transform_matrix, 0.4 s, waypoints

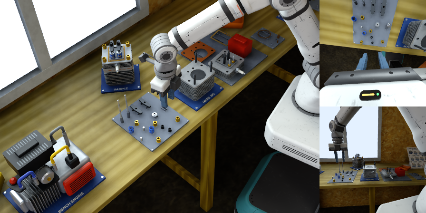R 445 384 164, 0 -1 -100, 2 -100 1, 32. Base. Camera -150 1203 1247, 41 -53 -74, -83 -56 -6
matrix: 1.000 0.017 -0.003 0.445 0.017 -1.000 -0.006 0.384 -0.003 0.006 -1.000 0.164; gripper: 0.032
base: 0.000 0.000 0.000

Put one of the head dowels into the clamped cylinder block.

matrix: 1.000 0.016 0.003 0.522 0.016 -1.000 -0.001 0.430 0.003 0.001 -1.000 0.057; gripper: 0.018
